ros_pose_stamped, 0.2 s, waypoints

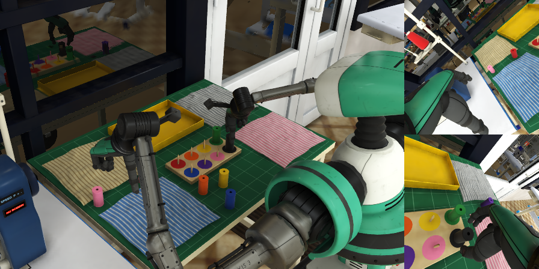R 578 -126 878, 0 0 -100, 75 -67 0, 51, tips 15 14 125, 24 80 126, 7 80 125, -10 40 66, -22 39 59. L 426 417 1088, 0 0 -100, -100 1 0, 96, tips 15 12 123, 23 -106 124, 6 -106 125, -10 -40 66, -21 -39 60. Base. Camera -272 853 1764, 58 -58 -57, -68 -73 4
right_pose: {position: {x: 0.5778, y: -0.1265, z: 0.8781}, orientation: {x: -0.913, y: -0.408, z: 0.001, w: 0.000}}
right_gripper: {position: 0.0505}
right_thumb: {thumb_x: 0.0151, thumb_y: 0.0142, thumb_z: 0.1248}
right_index: {index_x: 0.0239, index_y: 0.0798, index_z: 0.1255}
right_middle: {middle_x: 0.0067, middle_y: 0.0796, middle_z: 0.1251}
right_ring: {ring_x: -0.0098, ring_y: 0.0401, ring_z: 0.0657}
right_little: {little_x: -0.0216, little_y: 0.0395, little_z: 0.0591}
left_pose: {position: {x: 0.4258, y: 0.4167, z: 1.0879}, orientation: {x: 0.704, y: -0.710, z: -0.001, w: 0.001}}
left_gripper: {position: 0.0960}
left_thumb: {thumb_x: 0.0151, thumb_y: 0.0123, thumb_z: 0.1230}
left_index: {index_x: 0.0232, index_y: -0.1055, index_z: 0.1243}
left_middle: {middle_x: 0.0061, middle_y: -0.1062, middle_z: 0.1253}
left_ring: {ring_x: -0.0099, ring_y: -0.0398, ring_z: 0.0659}
left_little: {little_x: -0.0214, little_y: -0.0388, little_z: 0.0597}
base: {forward: 0.0000, left: 0.0000, turn_left: 0.000}

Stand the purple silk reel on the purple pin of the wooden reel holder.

right_pose: {position: {x: 0.5801, y: -0.1299, z: 0.9016}, orientation: {x: -0.913, y: -0.408, z: 0.002, w: 0.000}}
right_gripper: {position: 0.0515}
right_thumb: {thumb_x: 0.0152, thumb_y: 0.0134, thumb_z: 0.1248}
right_index: {index_x: 0.0239, index_y: 0.0805, index_z: 0.1255}
right_middle: {middle_x: 0.0067, middle_y: 0.0800, middle_z: 0.1251}
right_ring: {ring_x: -0.0099, ring_y: 0.0401, ring_z: 0.0658}
right_little: {little_x: -0.0215, little_y: 0.0395, little_z: 0.0592}
left_pose: {position: {x: 0.4259, y: 0.4172, z: 1.0877}, orientation: {x: 0.707, y: -0.707, z: 0.000, w: 0.000}}
left_thumb: {thumb_x: 0.0150, thumb_y: 0.0120, thumb_z: 0.1231}
left_index: {index_x: 0.0231, index_y: -0.1057, index_z: 0.1242}
left_middle: {middle_x: 0.0062, middle_y: -0.1062, middle_z: 0.1253}
left_ring: {ring_x: -0.0099, ring_y: -0.0398, ring_z: 0.0656}
left_little: {little_x: -0.0208, little_y: -0.0387, little_z: 0.0596}
base: {forward: 0.0001, left: 0.0007, turn_left: 0.000}
